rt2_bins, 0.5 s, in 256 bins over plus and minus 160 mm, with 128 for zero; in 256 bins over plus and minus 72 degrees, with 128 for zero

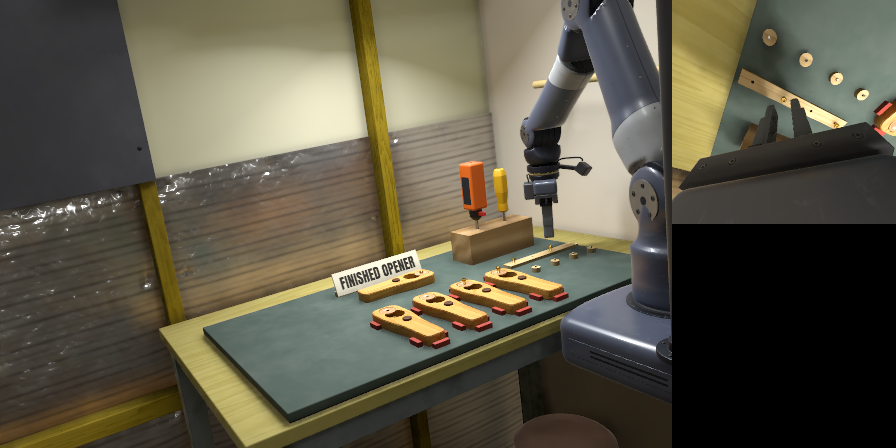R 469 -132 72, 0 0 -100, -72 70 0, 22. Base. Camera -534 847 437, 89 -41 -20, -44 -88 -15

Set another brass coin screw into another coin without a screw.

0 128 128 113 128 128 128 204 128 128 128
